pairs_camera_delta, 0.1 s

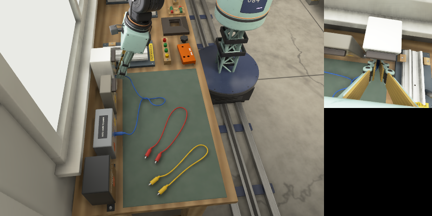R -167 -146 1010, -35 57 74, -9 -81 58, 12. Base. Camera 1546, 0 -58 -82

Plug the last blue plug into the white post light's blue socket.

rotation rx=+0.1 ry=-0.3 rz=+0.3 grip=-12
